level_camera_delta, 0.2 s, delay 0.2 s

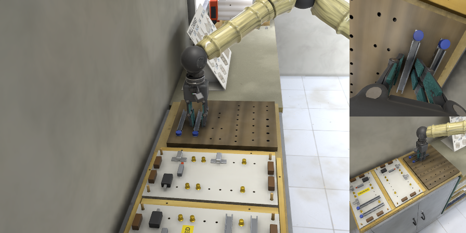R 22 723 1159, 0 100 0, -98 0 19, 31. Base. Camera 777, -4 52 85, 100 9 0

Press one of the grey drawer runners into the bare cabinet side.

R499501500500500500469 B500500500
